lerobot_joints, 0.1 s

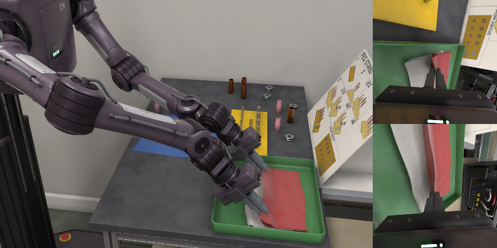R joints 82 33 -115 74 -25 -27 35, 702 -196 868, 68 0 -73, 73 0 68, 3. L joints 36 -6 -42 57 15 -54 120, 701 -21 868, 68 -1 -73, 73 0 68, 5. Torso joints 774. Base. Camera 654 -1038 1604, -14 85 -51, 99 16 -1
{"right_j1.pos": 81.9, "right_j2.pos": 33.1, "right_j3.pos": -115.3, "right_j4.pos": 74.0, "right_j5.pos": -25.2, "right_j6.pos": -26.8, "right_j7.pos": 34.5, "right_grip.pos": 3, "left_j1.pos": 36.1, "left_j2.pos": -5.6, "left_j3.pos": -42.1, "left_j4.pos": 57.3, "left_j5.pos": 14.5, "left_j6.pos": -54.3, "left_j7.pos": 119.8, "left_grip.pos": 4, "t1.pos": 774.4, "forward.pos": 0.0, "left.pos": 0.0, "turn_left.pos": 0.0}

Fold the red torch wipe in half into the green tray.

{"right_j1.pos": 82.0, "right_j2.pos": 33.1, "right_j3.pos": -115.1, "right_j4.pos": 74.1, "right_j5.pos": -25.5, "right_j6.pos": -26.7, "right_j7.pos": 34.6, "right_grip.pos": 12, "left_j1.pos": 36.5, "left_j2.pos": -5.8, "left_j3.pos": -42.2, "left_j4.pos": 57.0, "left_j5.pos": 15.0, "left_j6.pos": -54.7, "left_j7.pos": 119.9, "left_grip.pos": 14, "t1.pos": 774.4, "forward.pos": 0.0, "left.pos": 0.0, "turn_left.pos": 0.0}
